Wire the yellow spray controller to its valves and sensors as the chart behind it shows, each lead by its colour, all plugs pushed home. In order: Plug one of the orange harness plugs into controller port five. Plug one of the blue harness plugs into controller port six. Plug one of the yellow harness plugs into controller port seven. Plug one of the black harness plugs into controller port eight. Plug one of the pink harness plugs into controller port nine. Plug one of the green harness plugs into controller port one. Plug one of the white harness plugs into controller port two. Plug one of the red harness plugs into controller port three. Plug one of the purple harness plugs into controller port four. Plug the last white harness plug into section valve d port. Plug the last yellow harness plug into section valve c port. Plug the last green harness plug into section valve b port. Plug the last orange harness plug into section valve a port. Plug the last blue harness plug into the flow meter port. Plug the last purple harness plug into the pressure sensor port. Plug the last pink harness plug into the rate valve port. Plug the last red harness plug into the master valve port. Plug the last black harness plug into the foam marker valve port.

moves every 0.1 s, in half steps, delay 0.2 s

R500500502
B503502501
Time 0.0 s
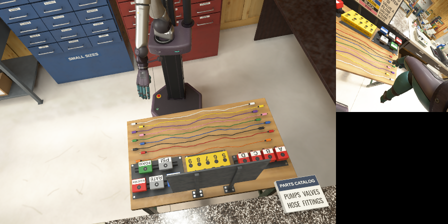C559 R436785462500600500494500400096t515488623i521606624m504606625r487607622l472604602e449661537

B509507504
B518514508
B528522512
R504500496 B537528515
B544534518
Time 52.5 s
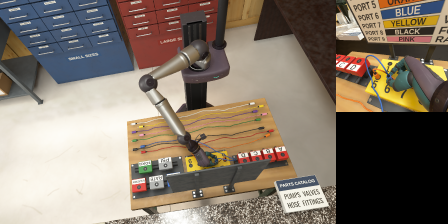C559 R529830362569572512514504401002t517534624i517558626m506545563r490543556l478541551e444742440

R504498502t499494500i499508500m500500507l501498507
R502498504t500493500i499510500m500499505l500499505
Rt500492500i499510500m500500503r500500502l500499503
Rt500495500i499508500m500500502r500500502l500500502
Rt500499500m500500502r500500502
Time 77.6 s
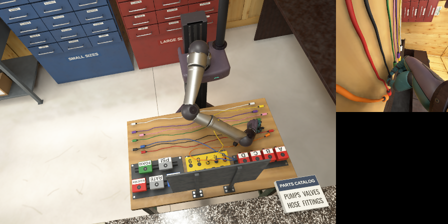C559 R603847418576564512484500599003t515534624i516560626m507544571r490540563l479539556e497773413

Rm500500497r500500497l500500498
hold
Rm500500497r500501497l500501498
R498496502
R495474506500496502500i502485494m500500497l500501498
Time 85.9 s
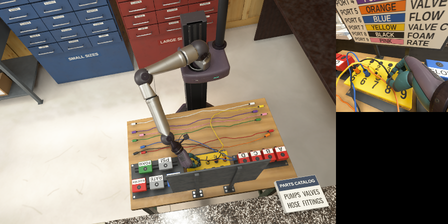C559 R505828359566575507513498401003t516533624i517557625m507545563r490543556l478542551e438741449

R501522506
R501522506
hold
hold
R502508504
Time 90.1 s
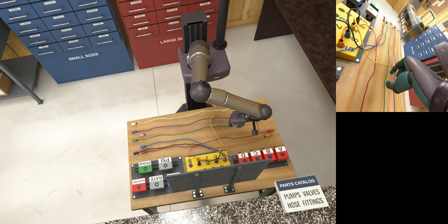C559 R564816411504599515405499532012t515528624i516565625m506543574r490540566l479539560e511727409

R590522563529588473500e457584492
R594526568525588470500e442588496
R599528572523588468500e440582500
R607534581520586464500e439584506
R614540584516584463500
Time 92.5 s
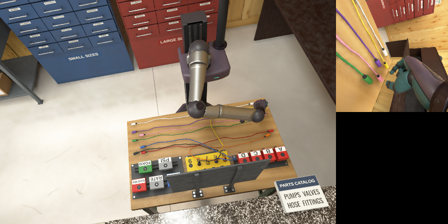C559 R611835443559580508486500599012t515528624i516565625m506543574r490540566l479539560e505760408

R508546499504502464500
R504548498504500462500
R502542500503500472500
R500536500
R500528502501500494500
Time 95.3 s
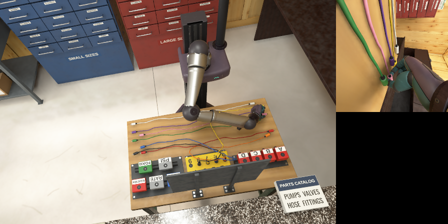C559 R613847443576564510487500599004t515533624i516559625m507544566r490541559l479540554e498780415

R463382470496468516500
R441366450491448527500
R422366434489434535500t500508498i501493498r500501499
R411378425482426538500t500509497i501491497m500501498
R405394422478420540500t501511497i502490497r500501498l500501499
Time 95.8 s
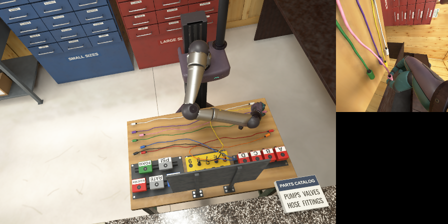C559 R606829438567571520470501595004t515533624i516559625m507544565r490542558l478541552e500761409

R403408422474418540500t501512497i502488496
R403420424470418537500t501513496i502487495m500500499
R403432426467420533500t502513496i502486495
R405440428463420529500e543376516
R402450430459418524500e539356528
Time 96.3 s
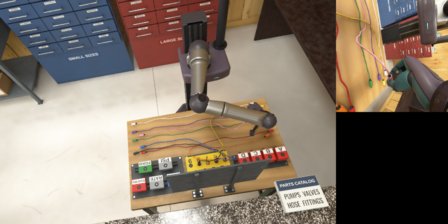C559 R587811423531589534425501566003t515534624i516559625m507545563r490543556l478542551e511738407

R402454432456418520500e532336543
R400460432454418516500e507352549
R396464434455418512500
R394470433453418505500
R392474433454418499500
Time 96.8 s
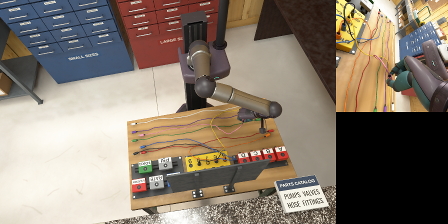C559 R567802409504599515401501517003t515533624i516559625m507545563r490543556l478542551e514710414

R390478433454418494500
R388482433455418490500
R384486432457420484500e365432581
R380492430458418480500e348446592
R376496428462418474500e331468604
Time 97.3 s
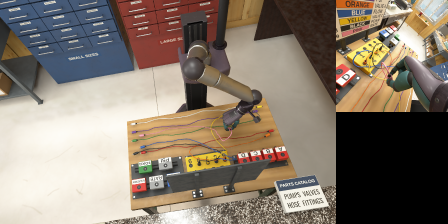C559 R546798393506599486408500462003t515533624i516559625m507545563r490543556l478542551e495693427

R375502425465418470500e318494615
R371510423469418465500e303534623
R364520416471418463500e295582627
R356534413476420461500e304628617
R350548409480422462500e330666594
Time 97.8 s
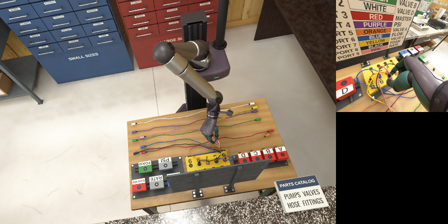C559 R523798377537589474441500419003t515533624i516559625m507545563r490543556l478542551e460693448

R355570417485434466500e372676560
R370592431490452475500e413676524
R402602450496472483500e447652503
R439598470e471622493
R471582489e485590492
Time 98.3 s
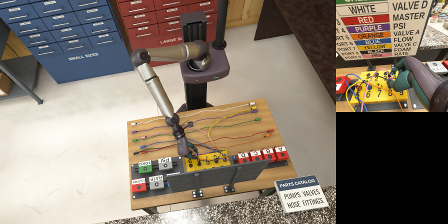C559 R497809360565575489484499401003t515533624i516559625m507545563r490543556l478542551e436723458

R490562499e493564493
R498544504498500500500e494546499
R500528504t500509497i501491497m500500499l500500499
R500516504t500506498i501495498
R500506504m500500501r500500501l501499501
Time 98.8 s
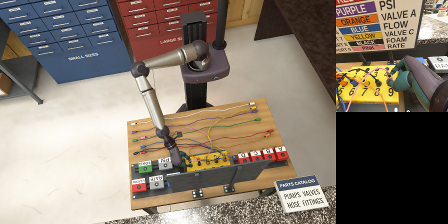C559 R492823358567574491488499401003t515533624i516559625m507545563r490543556l478542551e434737458

hold
Rm500500502
hold
hold
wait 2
R504498504
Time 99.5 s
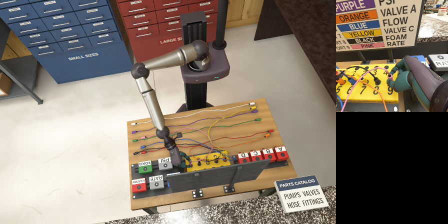C559 R492825358567574490487499401004t515533624i516560625m507545564r490543557l479541552e434738458

hold
hold
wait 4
R504502500500500498500
R504506498498500496500
R506508499
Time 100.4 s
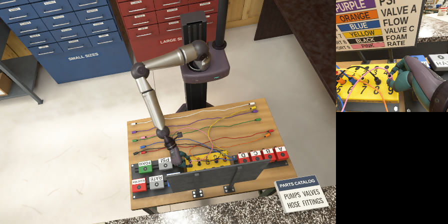C559 R492825358567574490487499401004t515533624i516560625m507545564r490543557l479541552e433738458

R504508500
R502506502
R502508502
R502510502
R502510502
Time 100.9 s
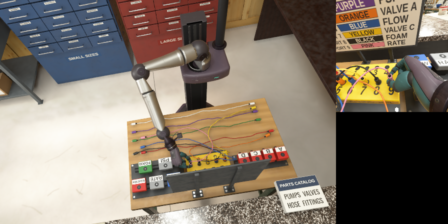C559 R492827358568572490487498401004t515533624i516560625m507545564r490543557l479541552e433741458

R502510504
R500508504
hold
Rt501506499i501493499
R502502502t501508498i501492498
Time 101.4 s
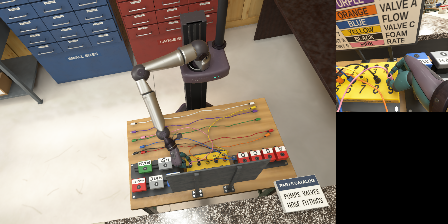C559 R492829358569572490487498401004t515533624i516560625m507545564r490543557l479541552e433743458

Rt501509497i501490497m500500499r500500499
Rt501511497i501489496l500501499
Rt501512496i502488496
Rt501510497i502490497m500500499
Rt500509497i501492497
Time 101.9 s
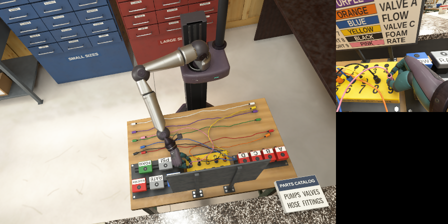C559 R492829358569572490487498401003t516534624i516559625m507545564r490543557l478542552e433743458

Rt500504499i500496499
Rt500505499i500495499
R502502502t501511497i502489497m500500501l500499501
R502506504t502519493i504481492r500500501
R502510504t503526489i505474488r499500500
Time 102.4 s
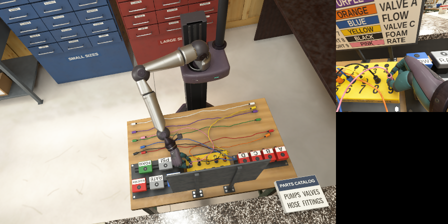C559 R492829358569572490487498401003t516534624i516559626m507545563r490543557l478542551e433743458

R500512504t503528487i505471485l501500500
R500514504t503529487m500500499
R500516504i505472486r500501499l500501499
R502518504
R501520506
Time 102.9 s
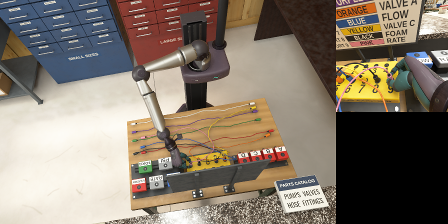C559 R492830358569572490487498401002t517535624i516559625m507545563r489542557l478541552e433745458

R501520506
Rt500528488
hold
R504512504
hold
